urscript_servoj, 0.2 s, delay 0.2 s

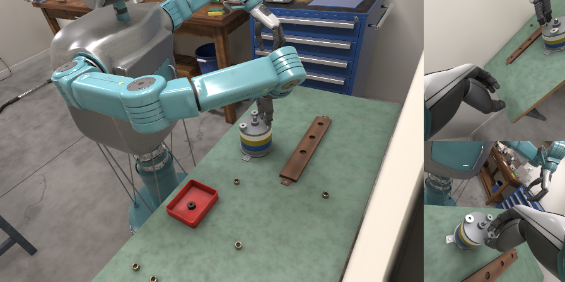R joints 108 21 -94 60 133 -85 -81, 550 -87 121, 0 0 -100, -47 88 0, 14, tips 16 33 124, 24 61 125, 6 62 125. L joints 120 66 -91 129 78 -74 52, 470 230 170, 0 0 -100, -97 25 0, 30, tips 15 -24 125, 23 -70 126, 6 -69 125. Torso joints 235. Base. Camera 722 -700 606, -38 66 -65, 91 39 -14
servoj([1.8816, 0.3727, -1.6447, 1.0521, 2.3174, -1.4827, -1.4072]) # right
rq_move(217) # right
set_thumb([0.016, 0.033, 0.124]) # right
set_index([0.024, 0.061, 0.125]) # right
set_middle([0.006, 0.062, 0.125]) # right
servoj([2.0936, 1.1600, -1.5899, 2.2561, 1.3595, -1.2874, 0.9037]) # left
rq_move(176) # left
set_thumb([0.015, -0.024, 0.125]) # left
set_index([0.023, -0.070, 0.126]) # left
set_middle([0.006, -0.069, 0.125]) # left
set_torso([0.235])
set_base([0.000, 0.000, 0.0000])

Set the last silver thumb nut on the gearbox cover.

servoj([1.8574, 0.3753, -1.6446, 1.0488, 2.3033, -1.4711, -1.4230]) # right
rq_move(255) # right
set_thumb([0.017, 0.045, 0.120]) # right
set_index([0.023, 0.055, 0.123]) # right
set_middle([0.006, 0.057, 0.123]) # right
rq_move(174) # left
set_index([0.023, -0.070, 0.125]) # left
set_middle([0.006, -0.070, 0.125]) # left
